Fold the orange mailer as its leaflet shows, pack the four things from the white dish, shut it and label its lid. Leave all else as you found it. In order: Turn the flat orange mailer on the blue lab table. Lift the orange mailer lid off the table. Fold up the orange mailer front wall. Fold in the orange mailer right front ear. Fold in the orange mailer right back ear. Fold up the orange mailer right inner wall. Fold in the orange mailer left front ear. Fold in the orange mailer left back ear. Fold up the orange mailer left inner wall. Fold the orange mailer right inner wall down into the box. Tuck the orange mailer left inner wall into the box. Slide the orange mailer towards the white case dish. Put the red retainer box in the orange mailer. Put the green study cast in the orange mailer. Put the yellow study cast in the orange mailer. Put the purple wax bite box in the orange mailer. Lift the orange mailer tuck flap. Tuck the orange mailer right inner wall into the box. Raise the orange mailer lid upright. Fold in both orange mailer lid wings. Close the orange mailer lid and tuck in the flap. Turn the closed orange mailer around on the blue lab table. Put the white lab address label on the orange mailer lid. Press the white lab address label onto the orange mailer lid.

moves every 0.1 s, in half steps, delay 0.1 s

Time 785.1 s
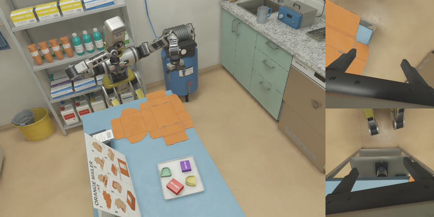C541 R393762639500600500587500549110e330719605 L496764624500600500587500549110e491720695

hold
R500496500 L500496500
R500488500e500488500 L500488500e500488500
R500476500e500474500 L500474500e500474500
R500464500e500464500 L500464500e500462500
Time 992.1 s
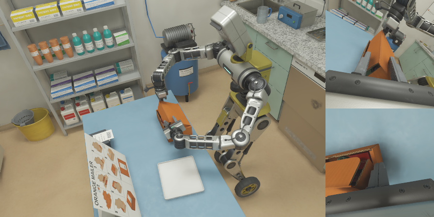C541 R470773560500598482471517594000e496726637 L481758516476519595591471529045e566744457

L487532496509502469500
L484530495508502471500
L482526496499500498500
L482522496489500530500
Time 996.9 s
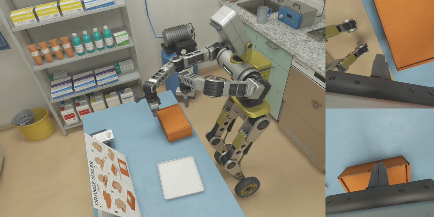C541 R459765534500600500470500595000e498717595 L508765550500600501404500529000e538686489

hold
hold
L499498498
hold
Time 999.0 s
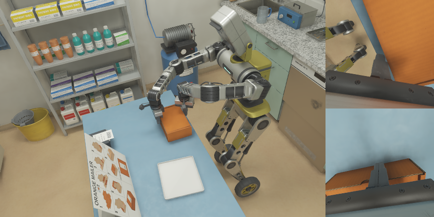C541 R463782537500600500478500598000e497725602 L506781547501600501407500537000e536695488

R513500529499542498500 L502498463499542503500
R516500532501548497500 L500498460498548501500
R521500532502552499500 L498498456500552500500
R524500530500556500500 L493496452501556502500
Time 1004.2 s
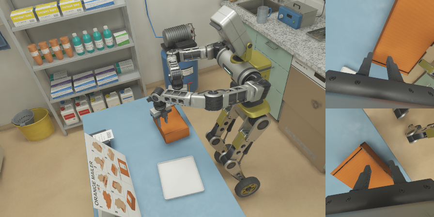C541 R497760553501600499600499498044e494720623 L473761512500600501582500558034e537700482

R476490537496414502500 L541488493505440497500
R473492527491416505500 L545492491508442498500
R474494520488416506500e507498544 L547494492512444496500
R474494515488416506500e507496539 L548494493514444497500
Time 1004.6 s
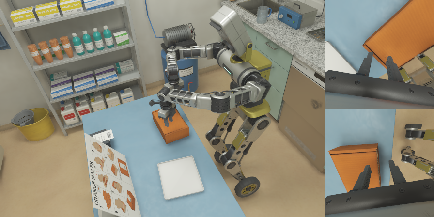C541 R491758560499600493577505564044e495719635 L483758510500600507545494589034e545696471

R473492514486416507500 L547492492514444497500e546488454
R473492514486416507500 L547492492516444496500
R474492515486416507500 L547492492516444496500
R476494514486416507500 L547494492513444495500
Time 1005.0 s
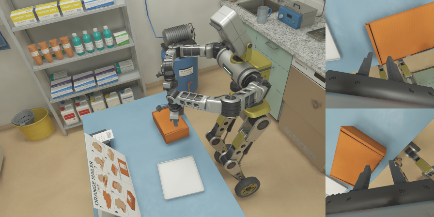C541 R486757563501599484533515593044e496719641 L492757508498599516509484598034e553694463

R479492515486416507500 L544490493513444495500
R480490514483420506500 L538484499517448498500
R488482511474446502500 L514466520534462505500
R496472506464474496500 L490446543550478515500
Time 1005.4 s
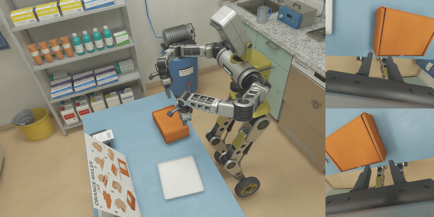C541 R481755566509596474475527593044e498722646 L501754508491596527471472592034e564693455

R505470504457494490500 L470440560562490520500
R508474503453504486500 L459446570567496526500e515544481
R508482503452508484500 L457462569571496529500
R507488501456508484500 L461478560565498527500
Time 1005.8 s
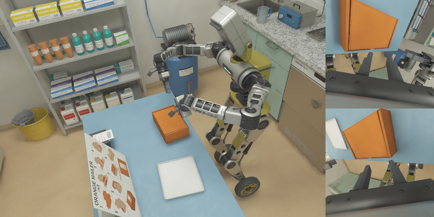C541 R482748567517579441477561576044e506728660 L493741523471566570475425561034e571704448

R504494500472504489500 L477492534542498517500
L490498512
hold
hold
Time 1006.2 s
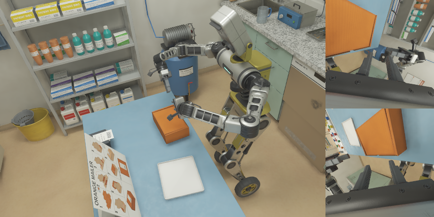C541 R483748567520570432481571568044e509731664 L490740528467549580480413545034e571711448

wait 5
B496500498
B483500491
L503500501 B468501482
B457501476
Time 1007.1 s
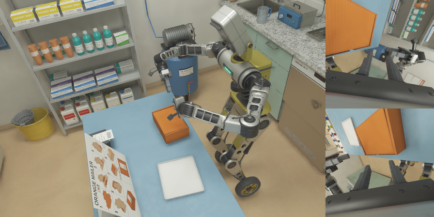C541 R485748569519570432482571568044e512731665 L492741529468550581480413545034e572711449

R504498503 L504498503 B457501476
B468500482
B485500491
B498500493
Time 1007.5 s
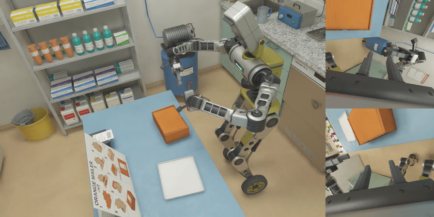C541 R502747582514570430486571569044e535731675 L507740542473550582484413547034e580711455

B502500485
B502500472
B501500460
R501500502500502500500 B500500450
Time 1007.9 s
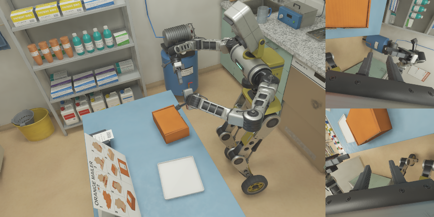C541 R503748587511570430490571570044e540731679 L505740547477550584486413547034e575711457

B499500441
R501500502 L501500502 B499500433
B500500427
L499500503 B500500424
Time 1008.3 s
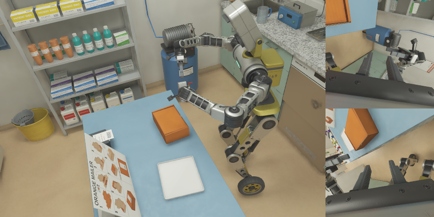C541 R507748609496571429504571570044e565731694 L501740570494550587496413549034e549711470

B500500423
R501500502 B500500423
B500500426
R500500500 B500500431
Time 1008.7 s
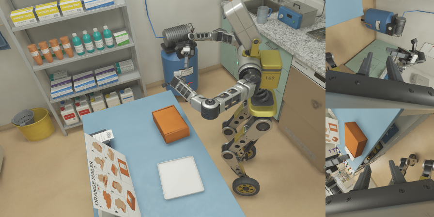C541 R516748631482570431518571568044e587731701 L502740594512550586506413549034e531711483

B500500437
B500500445
R499500498 L499500498 B500500456
B500500467
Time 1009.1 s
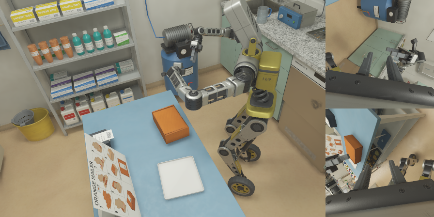C541 R528748650469570436531571563044e611731705 L507740615528550582515413547034e514711502

B500500479
R499500498 L499500498
L498500496 B506500506
B517500523
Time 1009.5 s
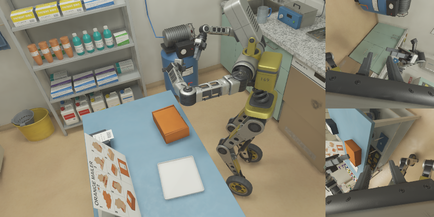C541 R533748655465570438535571561044e618731705 L510740622533550580518413546034e509711508

R496502500500498500500 L497502499 B529501540
R493502499 B539502554
B546503563
L498500496 B549503567
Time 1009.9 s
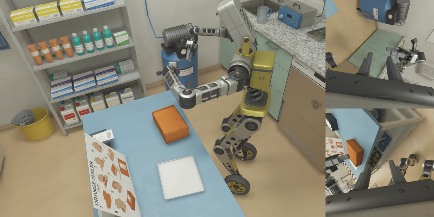C541 R511748649473570434526571565044e584731710 L493740613523550584512413548034e507711499

B548503566
L500500500 B543502560
B535502549
B524501534
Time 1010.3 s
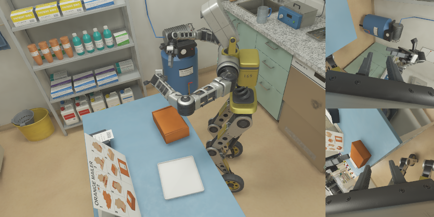C541 R483748637485570431515571569044e551731710 L471741598508550586504413549034e506711490

B511501517
R504498503 L504498503
hold
hold
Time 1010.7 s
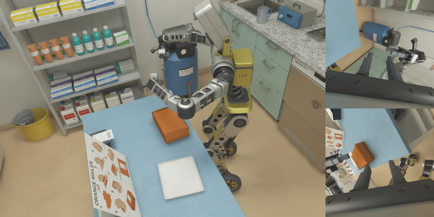C541 R474748631490570430510571570044e537731708 L464740591503549587500413549034e505711485

hold
L500500500
hold
hold
L474510457504484503500
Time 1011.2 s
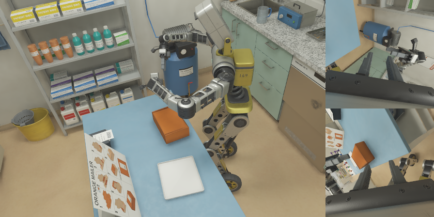C541 R474748631490570430511571570044e537731708 L465740592503550587501413550034e506711486

L445520414506468504500
L436526391506460504500
L435524394507460505500
L436524396507462505500
